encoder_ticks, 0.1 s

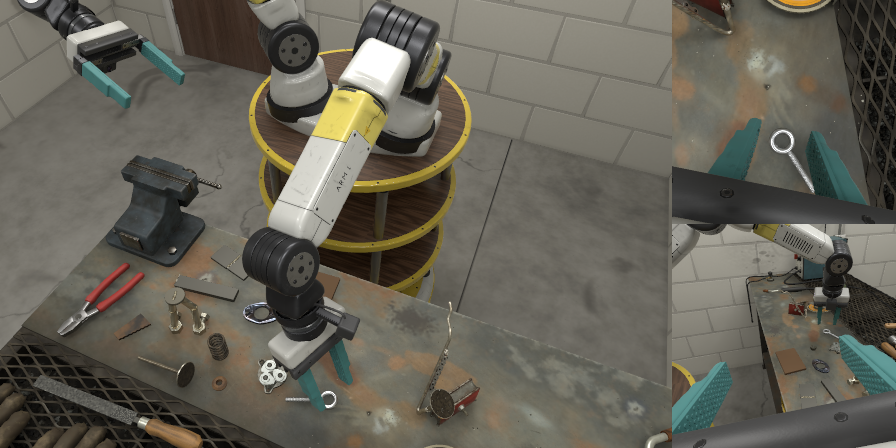R joints 47 11 10 110 53 93 40, 478 -213 1199, 21 92 -32, 97 -16 18, 110. L joints 1 47 2 71 -34 59 85, 754 246 953, 12 31 -94, 93 -37 -1, 48. Camera 1056 382 1722, -60 -26 -76, -40 92 0
2584,2169,2166,3301,2654,3103,2498,110,2054,2587,2071,2854,1661,2722,3018,48

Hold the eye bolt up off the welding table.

2584,2170,2166,3300,2654,3103,2498,110,2054,2586,2070,2857,1660,2719,3019,48
